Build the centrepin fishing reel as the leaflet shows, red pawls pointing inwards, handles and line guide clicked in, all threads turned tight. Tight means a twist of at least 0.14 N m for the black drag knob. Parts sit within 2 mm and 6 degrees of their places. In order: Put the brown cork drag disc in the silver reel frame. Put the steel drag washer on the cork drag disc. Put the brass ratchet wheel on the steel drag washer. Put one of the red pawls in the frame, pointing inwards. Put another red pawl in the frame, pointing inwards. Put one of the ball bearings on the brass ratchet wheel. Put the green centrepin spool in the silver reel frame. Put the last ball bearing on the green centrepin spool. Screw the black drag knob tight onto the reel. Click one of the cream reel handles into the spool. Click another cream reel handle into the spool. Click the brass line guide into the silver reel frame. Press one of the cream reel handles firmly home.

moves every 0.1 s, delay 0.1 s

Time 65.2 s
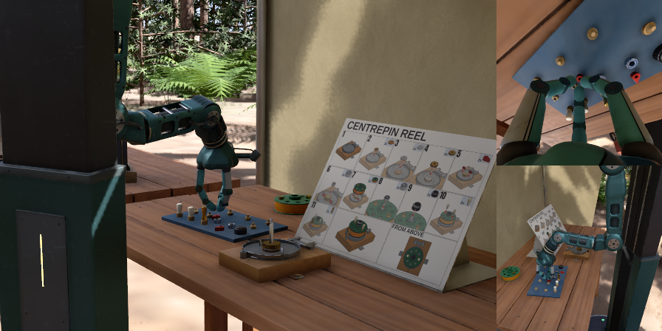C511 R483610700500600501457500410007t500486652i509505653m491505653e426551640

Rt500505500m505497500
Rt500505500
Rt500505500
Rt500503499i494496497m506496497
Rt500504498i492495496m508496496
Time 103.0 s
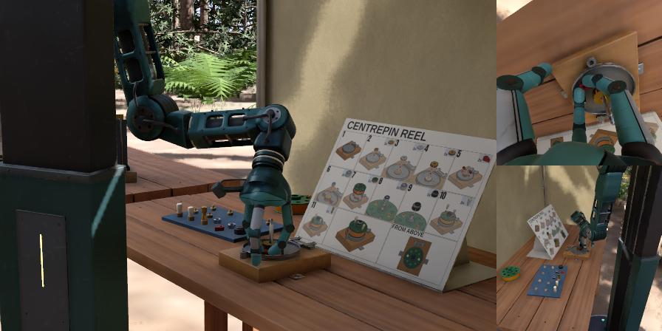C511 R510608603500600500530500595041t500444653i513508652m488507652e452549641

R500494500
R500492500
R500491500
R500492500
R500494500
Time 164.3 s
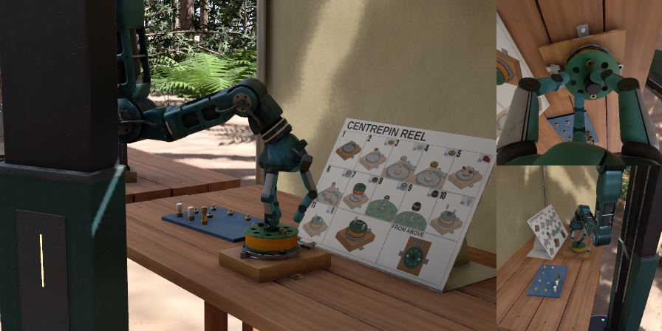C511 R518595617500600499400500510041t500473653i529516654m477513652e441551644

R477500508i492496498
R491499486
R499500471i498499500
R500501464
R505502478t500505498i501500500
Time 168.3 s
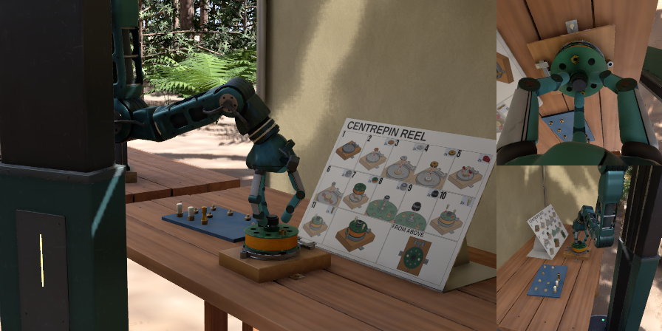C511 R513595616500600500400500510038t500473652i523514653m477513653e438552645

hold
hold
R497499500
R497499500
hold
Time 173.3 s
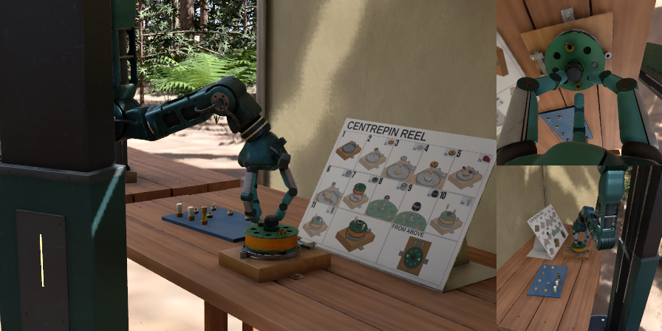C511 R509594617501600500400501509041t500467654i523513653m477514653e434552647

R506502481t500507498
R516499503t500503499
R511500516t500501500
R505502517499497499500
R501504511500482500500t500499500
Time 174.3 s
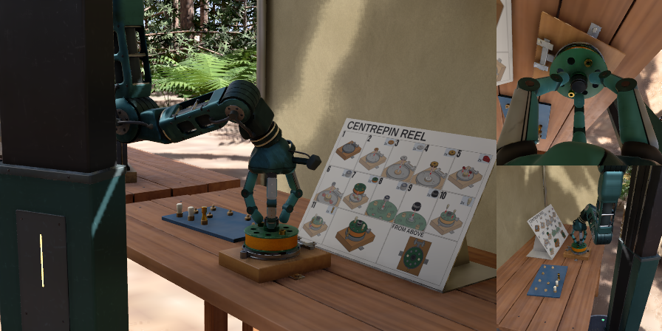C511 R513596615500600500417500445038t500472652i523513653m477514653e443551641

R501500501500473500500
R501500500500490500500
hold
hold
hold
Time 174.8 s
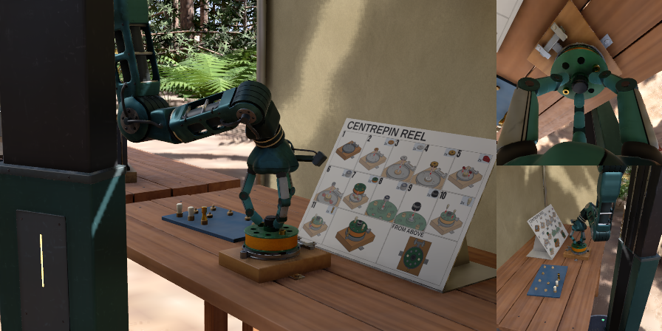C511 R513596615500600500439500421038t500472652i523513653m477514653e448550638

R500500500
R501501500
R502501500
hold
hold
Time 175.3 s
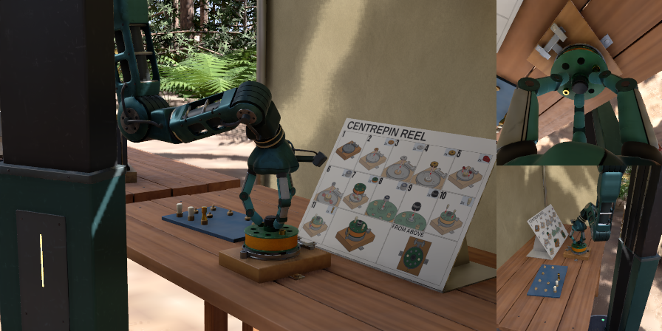C511 R513596615500600500439500421038t500472652i523513653m477514653e448550637

hold
Rt500504500i496497500m505497500
hold
Rt500504500i496497500
Rt500504500i495497500m505497500
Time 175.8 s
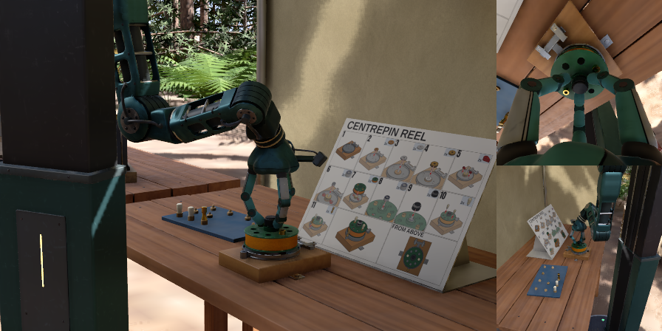C511 R513596615500600500439500421030t500476652i520512653m480511653e448550637

Rt500504500m501500500
Rt500504500i500500499
Rt500504500i500500499m500500499
Rt500505500
Rt500502499i495497498m505497498
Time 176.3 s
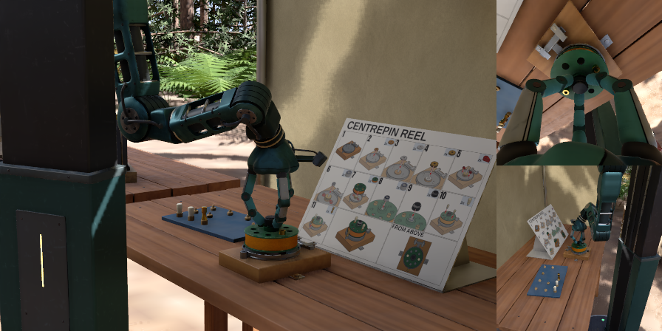C511 R513596615500600500439500421026t500481653i519511652m480511653e448550637

Rt500506497i488493495m512493495
Rt500511494i482490491m519490491
Rt500513494i481490490m519489490
R500500500500508500500t500512494
R500500500500523500500
R500500500500535500500
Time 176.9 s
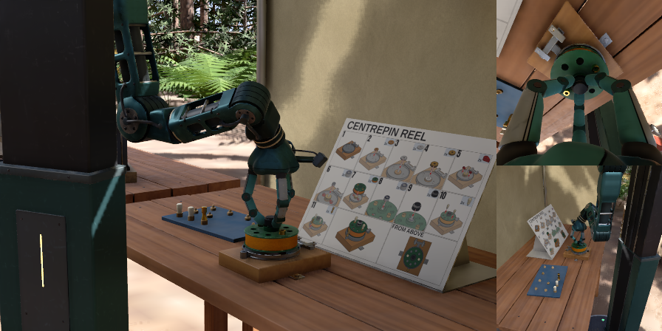C511 R513596615500600500432500426022t500483652i517510652m482510652e448550638

R500500500500540500500
R500500500500538500500
R500500501500533499500
R500499501500525499500
R500499501500513500500
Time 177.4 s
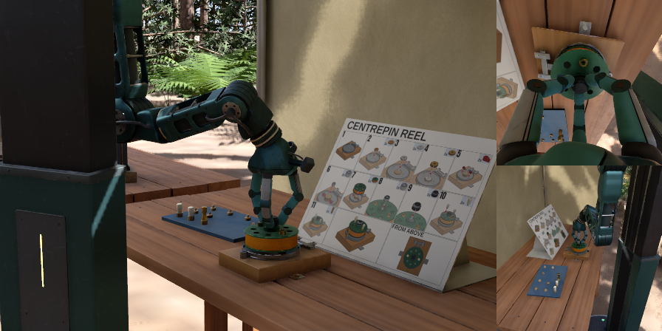C511 R513596615500600500402500482022t500482652i517510652m483510652e440551643

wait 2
Rt500510495i486492493m514492493
Rt500504499i494497498m506497498
Rt500499500i501500500m499500500
hold
R500500500500501500500t500498499i501501499m499501499
Rt500498499i501501499m498501499
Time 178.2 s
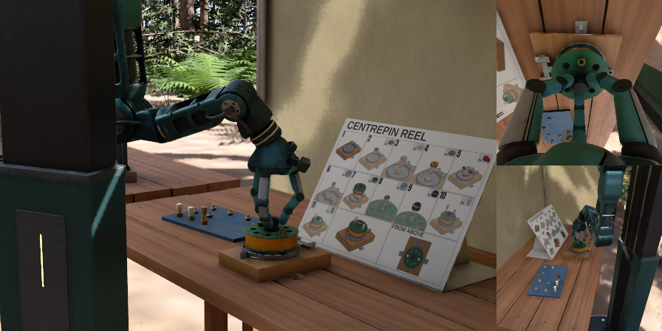C511 R513596615500600500401500488025t500481652i519511653m481511653e439551644

Rt500495500i503502499m496502499
Rt500495501i504502500m496502500
Rt500496501i502501501m498501501
Rt500497501
hold
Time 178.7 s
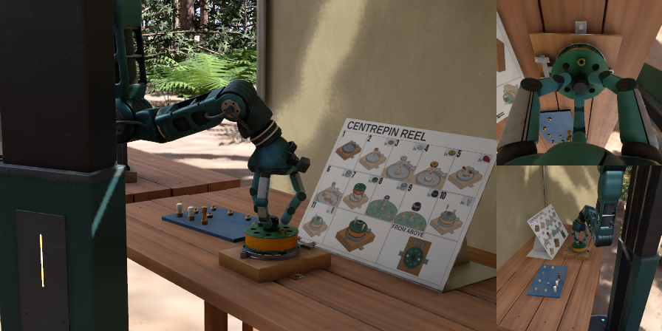C511 R513596615500600500401500489035t500475652i523513653m477513653e439551644

hold
R500499500t500501500
R500498500t500501500
R500494500
R500491500
R499489502
R499489504500498500500
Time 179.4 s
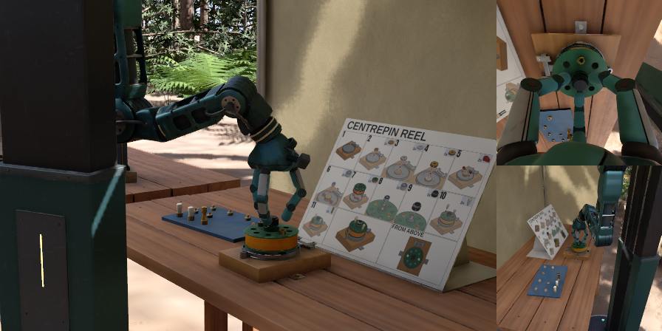C511 R513594615500600500401500489035t500475653i522513653m478513653e440551644

R497491512500494500500
R495493520500489500500
R490496531500483500500
R487498541500478500500
R482500551500473500500
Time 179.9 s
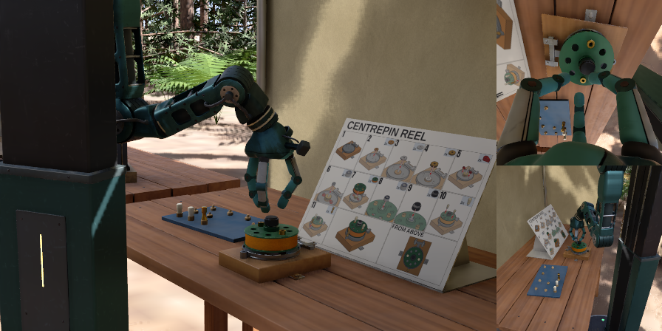C511 R511589624500600500404500474035t500475653i522513653m478513653e437552646

R478500556500469500500
R474500558501467501500
R471500559501466501500
R469500558501467500500
R467500556501467500500
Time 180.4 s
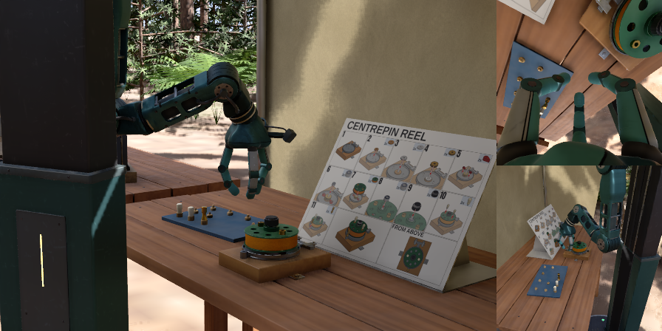C511 R499589653500600499433499426035t500475653i522513653m478513653e425551648

R464500555501468501500
R461501554501468501500
R459503552501468501500
R458508550501469501500
R460515546502472501500
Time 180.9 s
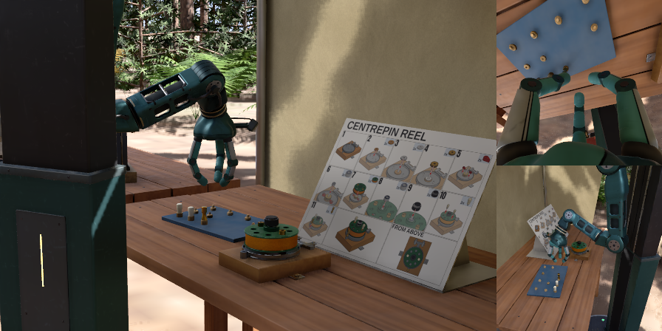C511 R480590682500600498486499401035t500475653i522513653m478513653e419550641

R462520542502475501500
R468524534501479501500
R475525526501484501500
R484522517501490501500
R491517510501495500500
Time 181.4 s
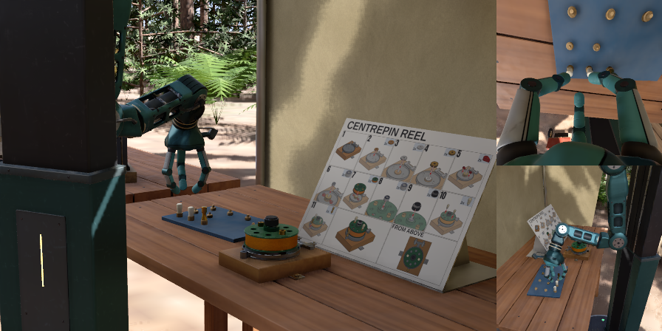C511 R462600702500600499528499404035t500475653i522513653m478513653e425550636

R496510505501498500500
hold
hold
hold
hold
hold
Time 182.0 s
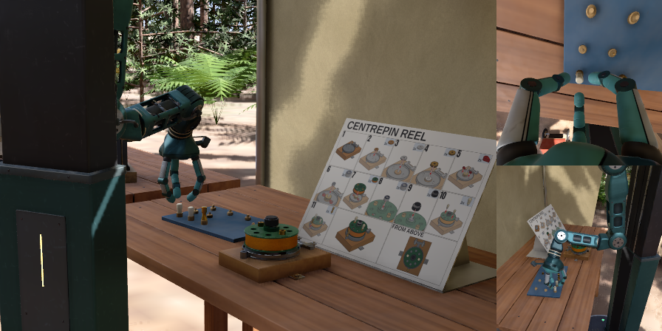C511 R460605704500600500533500405035t500475653i522513653m478513653e426550636

hold
R500505499t500505500i495497500m505497500
R499510498
R499512499t500505500i495497500m505497500
R499511499t500505500i495497500m505497500
R500507500t500505500i495497500m505497500
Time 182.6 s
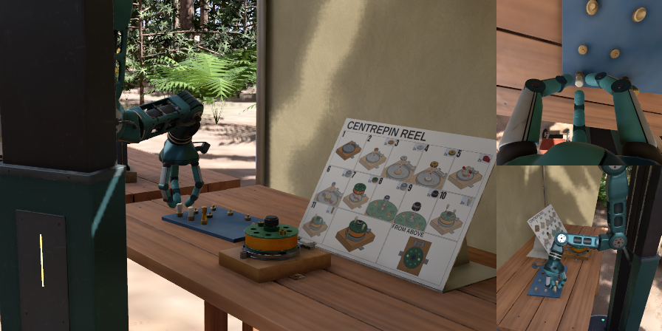C511 R460608704500600500533500405025t500480653i518510653m482510653e425550635

R500504500t500505500i495497500m505497500
R500502500t500505500i494497500m505497500
Rt500505500i494497500m505497500
Rt500503500i497498499m506497499
R500500500t500504498i493496496m507496496
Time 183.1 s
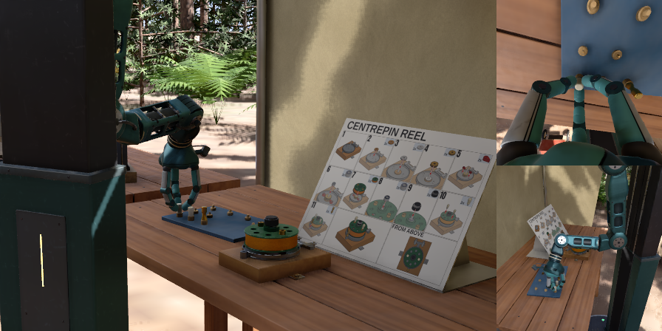C511 R460610704500600500533500405011t500486653i512507654m488507654e425550635

Rt500509494i487493491m513493491
Rt500514492i482490488m517490488
R500498500t500513493
R500496500i484491490m516491490
R501490499
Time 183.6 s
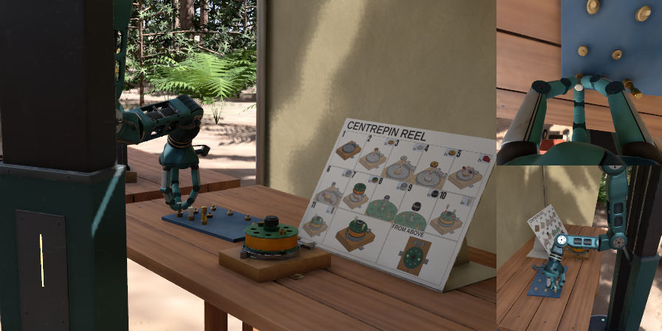C511 R459610704500600500533500405008t500487652i510506652m489506652e425550635

R503483498500501500500
R508476493500504500500
R514472487500507500500
R521472479500512500500
R528475472500517500500
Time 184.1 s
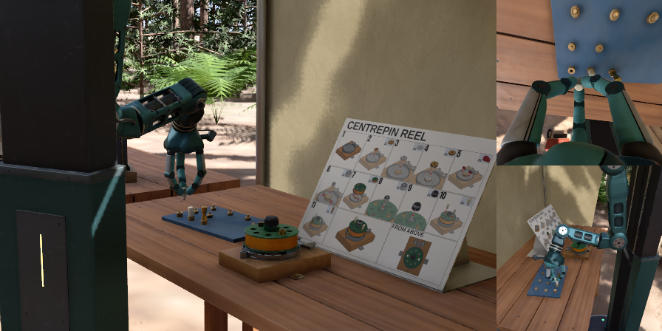C511 R464599700500600501525500403008t500487652i511506652m489506652e424550635

R536481463499522500500
R541488457499525500500
R542495452499527500500
R542499449499528500500
R539501447499529500500
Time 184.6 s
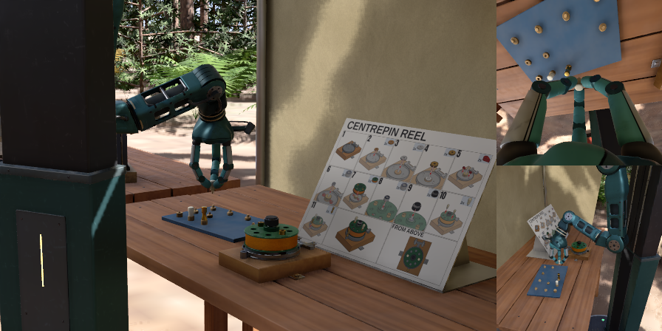C511 R483591678499600501482501402008t500487652i511506652m489506652e419550642

R536501445499530499500
R533500442499530499500
R530500441499530500500
R527500441498530500500
R524501442498529500500
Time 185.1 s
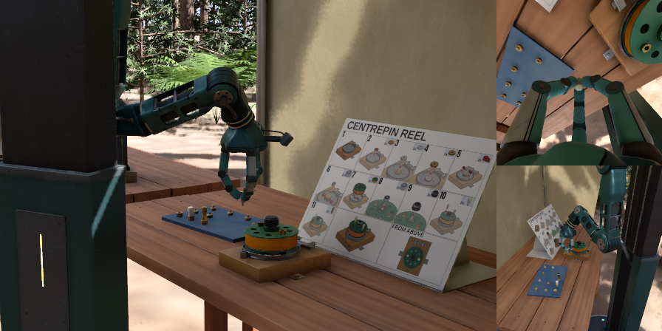C511 R500591648499600501434501425008t500487652i511506652m489506652e426551649

R519501448499525499500
R515500456499521499500
R510500467499516500500
R506500477499511500500
R503500488499506500500
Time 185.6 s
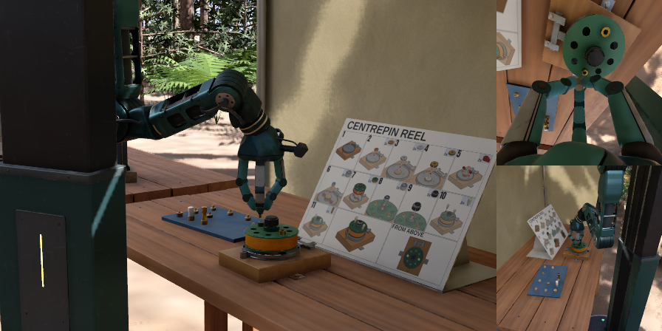C511 R508591625500600501410500456008t500487652i511506652m489506652e435552646

R502500495499503500500
hold
R500500500
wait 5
R499501500t500520489i476485482m524485482
R499503500t500528480i466479469m534480469
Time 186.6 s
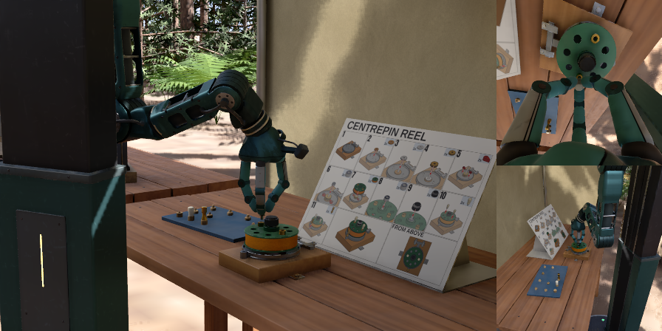C511 R508591622500600500408500460008t500487652i511506652m489506652e436552646

R499505500t500529480i465479468m535479468
R500506500
R500506500
R500507501
R499509501
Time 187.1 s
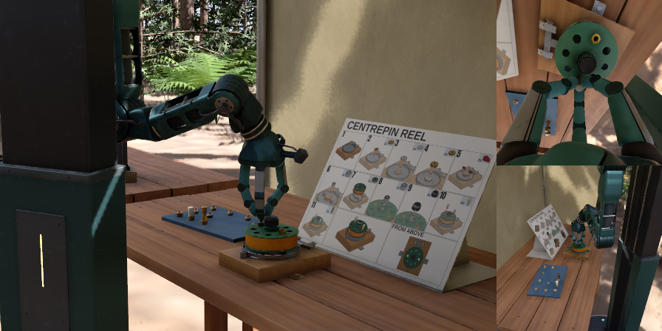C511 R508594622500600500408500460007t500489651i510506652m490506652e436552646

R499512501
R499514501
R499517501
R499517500
R499514500
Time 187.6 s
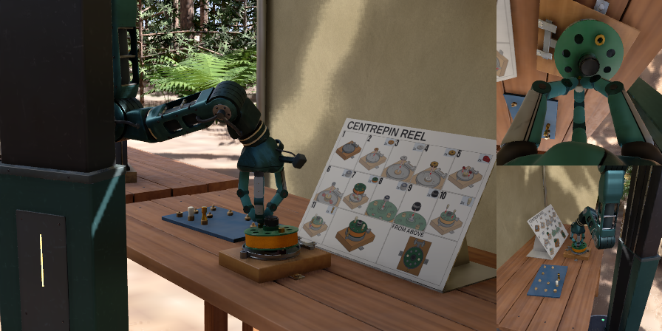C511 R508597623502600500408501460006t500489651i509505651m490506651e435551647

R500507499
R500499498
R500497498
R501497498
R500498499
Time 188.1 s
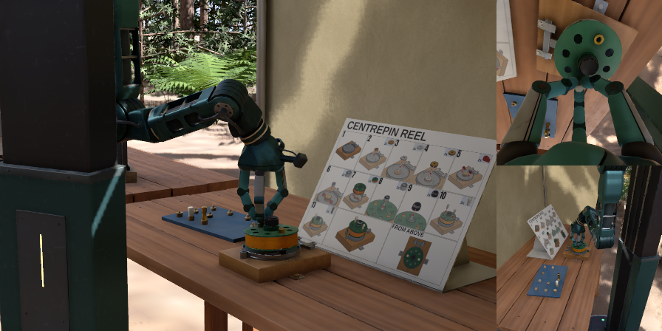C511 R508596623500600500409500460006t500489651i509505651m490506652e435552646

hold
hold
hold
R500499500t500523486i471483476m529483477
R500497500t500509496i488493493m513493493
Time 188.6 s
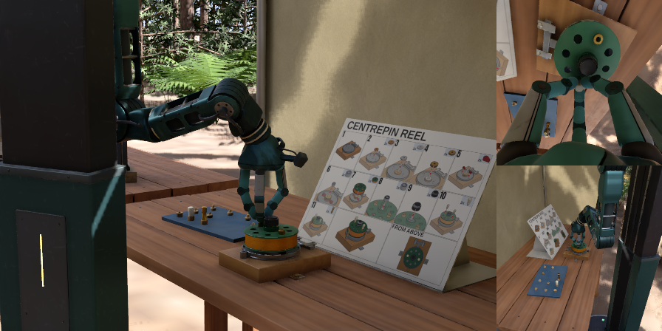C511 R508595622500600500408500460006t500489651i510506651m490506652e435552646

R500493500t500499500i500500501m500500501
R500490500i501500500m499500500
R499489501500499500500t500499499i501500499m499501499
R498488504500498500500t500499499i500500498m498501499
R494490510500494500500t500495500i504502499m495503500
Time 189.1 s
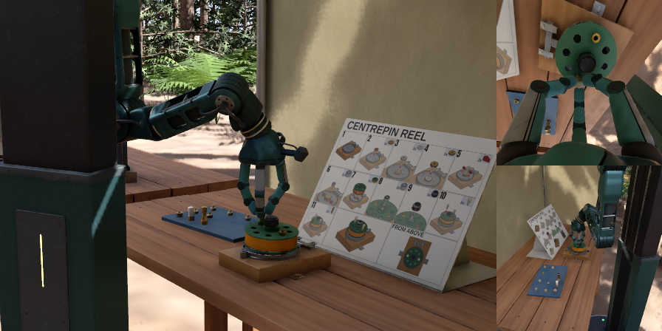C511 R508592622500600500409500459011t500486652i512507653m488507652e436552646

R490493518500489500500t500489500i510506500m490506500
R484496527500483500500t500491501i509505501
R479499536500478500500t500494501
R474500545500473500500t500497501m497502501
R471501550501469500500i502501500
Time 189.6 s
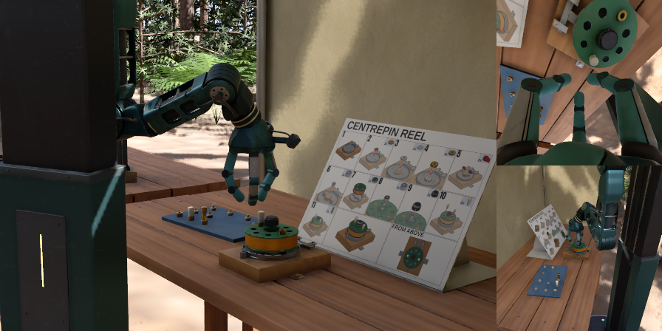C511 R502589634500600499421500438031t500476652i521512652m479512652e430551649

R469501553501466500500
R469500554501466500500
R469500554501466501500
R469502554501466501500
R470506554501466501500
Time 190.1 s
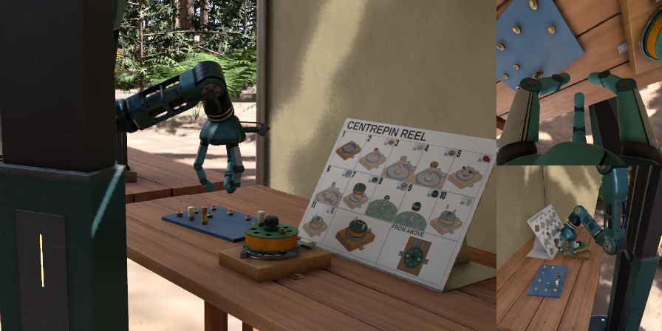C511 R486589662500600499470499405035t500474653i522513652m477513653e417550647

R470511554501467500500
R473518549501470500500
R476524542501474501500
R481526533501480501500
R487524525501486501500
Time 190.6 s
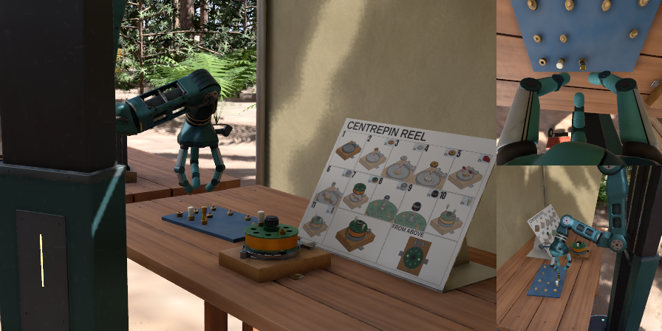C511 R471596688500600499527499404035t500474653i522513652m477513653e420550638

R493519515501491500500
R497513508501496500500
R499507503501499500500
hold
hold
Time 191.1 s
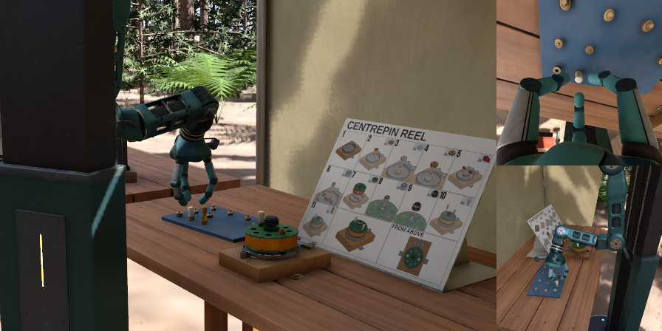C511 R467605696500600500541499409035t500474653i522513652m477513653e423550638

hold
hold
R500505500t500505500i496498500m505497500
R499509500
R499511500t500505500i496498500m505497500
R499510500t500505500i496498500m505497500
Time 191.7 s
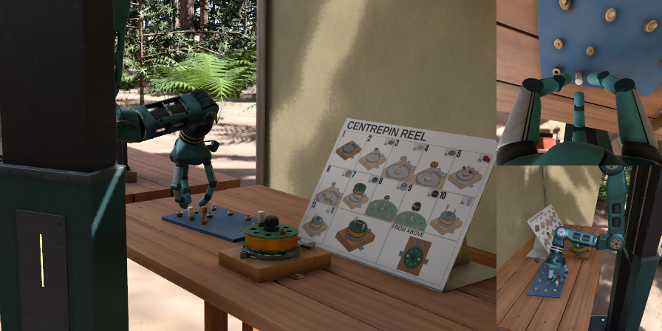C511 R467607696500600500541500409029t500478653i520512652m481511653e423550638

R500507500t500505500i496498500m505497500
R500505500t500505500i496498500m505497500
Rt500505500i496498500m505497500
Rt500505500i496498500m505497500
Rt500505500i496498500m505497500
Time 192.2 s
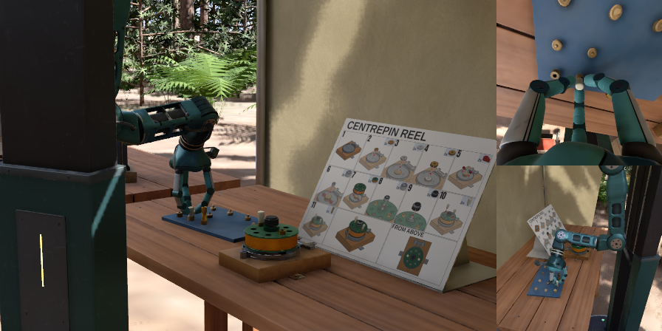C511 R467610696500600500541500409015t500485653i515509652m487507653e423550638

Rt500501500i498499500m501499499
Rt500505497i494496496m508496495
Rt500510494i488493492m514492491
R500499500t500514493i484491490m518490489
R500496499t500511494i487492492m514492491
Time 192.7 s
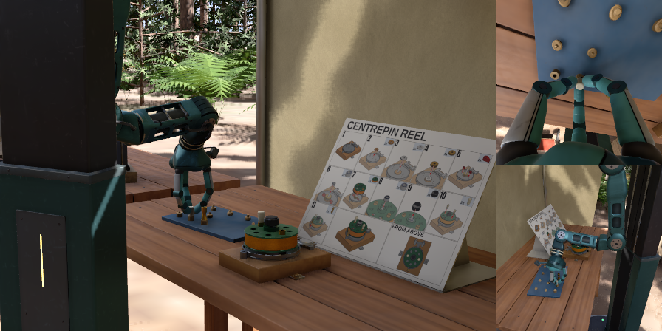C511 R467610696500600500541500409009t500488652i513507652m490506652e423550638

R501489499t500508496i490494495m512493494
R502482498
R507474493502502498500
R513468486504505497500i489494494m512493493
R520465477505508495500t500509495i488493493
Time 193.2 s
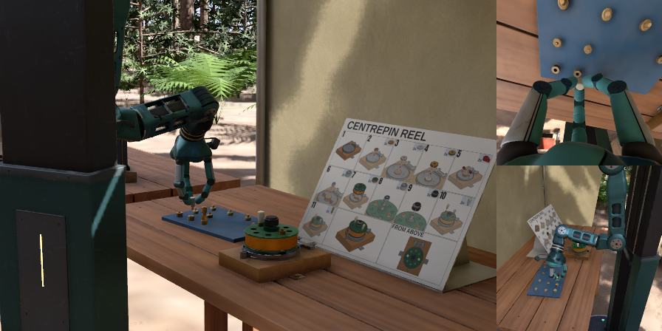C511 R468603695502600501540501408009t500488652i513507652m490506653e422550638

R527466469505510493500t500510495i487492493m514492491
R533472461505513491500t500512494i485491491m516491490
R538480455504515490500
R540489451502516491500m516491490
R540495449500517493500
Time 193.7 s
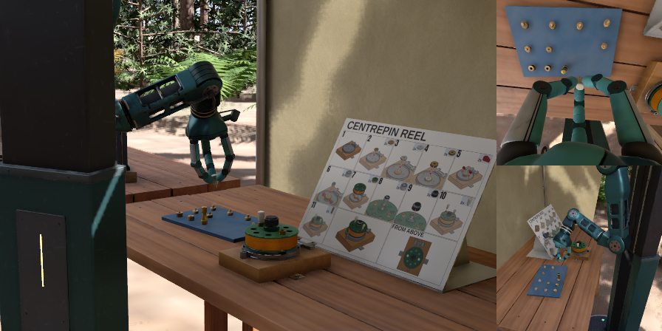C511 R484587677516598509521506402008t500488652i512507652m490506652e415549644

R538499447499518496500
R537500445498519498500
R535501443497519499500
R533501442498519501500
R530500441499520505500
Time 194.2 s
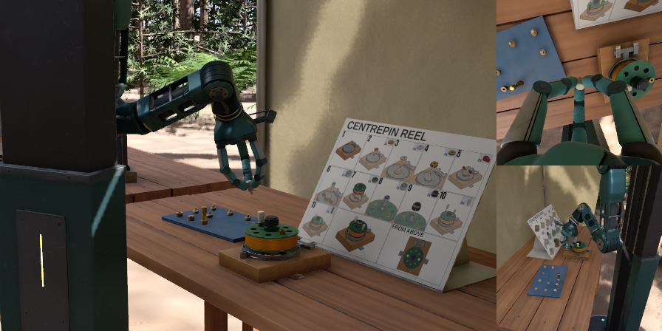C511 R503585648525597502489505401008t500488652i512507652m490506652e427551649

R527500441500520508500
R524500444501519510500
R520501448502517511500
R515504458502513510500
R510507468502510508500
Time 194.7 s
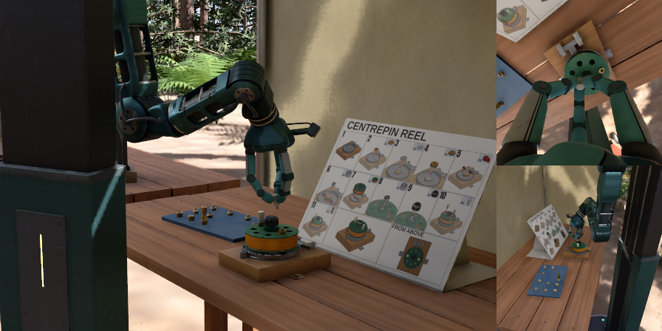C511 R516586618510599498455502411008t500488652i512507652m490506652e449550637

R505508480502507506500
R503509489501504504500t500510495i487492493m514492492
R501509495t500509496i489493494m512493493
R500508499t500508496i490494494
R500505500
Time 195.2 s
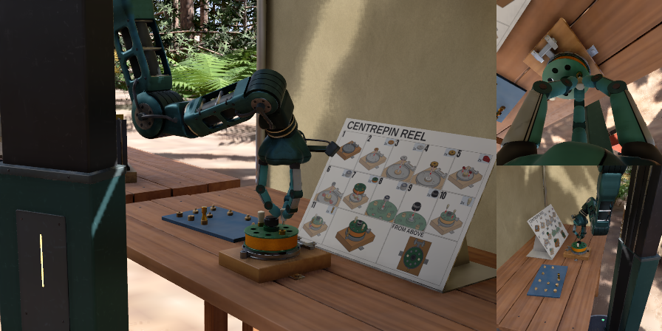C511 R518590607500600500445500416008t500488652i513507652m490506653e457547630

hold
hold
hold
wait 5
R499501501t500514493i483489490m518490488
R497501502t500521488i475485483m526485480
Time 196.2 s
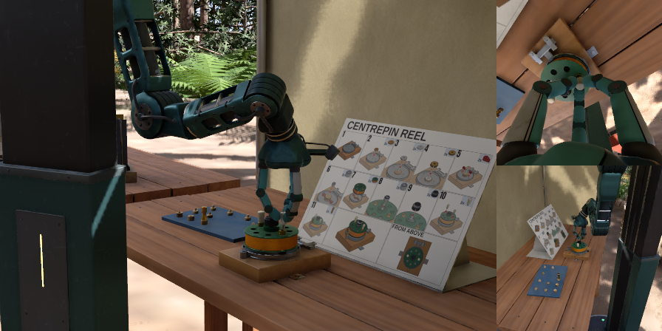C511 R518591607500600500446500416009t500488652i513507652m490506653e456547631

R498502502t500521487i475485482m527485479
R499502501i475485482
R500504500
R500505500i475485482
R500506500
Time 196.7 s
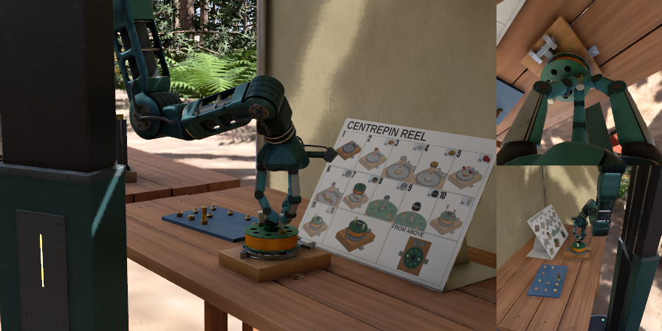C511 R518593608500600500445500416007t500489652i512507651m491505652e456547631

R500507500
R500509499
R501512499
R500514499t500521487i473484480m528484478
R500517499t500524484i470482476m531483474
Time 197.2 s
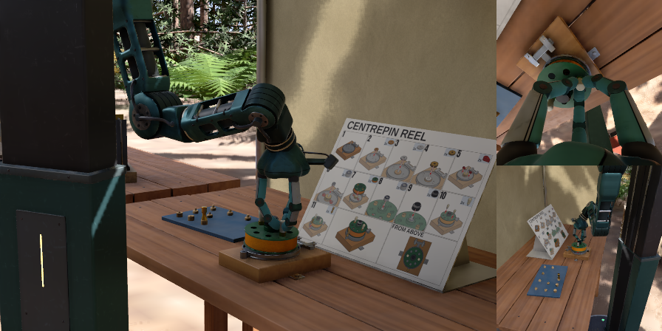C511 R518596608500600500446500416007t500490651i512507651m491505651e456547631

R499517500t500526482i467481472m533481470
R499515500t500527481i466480471m534480469
R499507500
R499499501
R499497501
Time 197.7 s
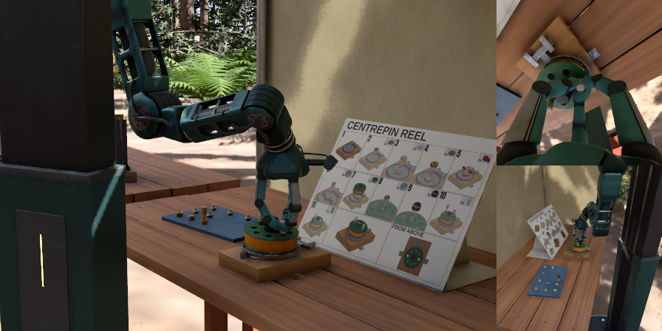C511 R518596607501600500446500416006t500490651i512507651m491505651e456547631

R499497502
Rt500525484i468482474m532482473
Rt500520488i474485481m526485480
Ri475485482
Rt500520488m526485480
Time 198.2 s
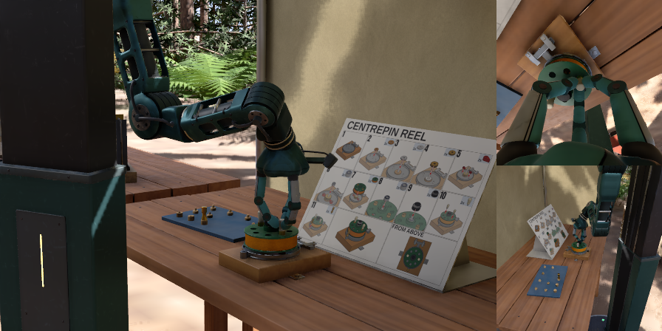C511 R518595608500600500446500416007t500489651i512507651m491505651e455548632

R500500500
hold
hold
hold
hold
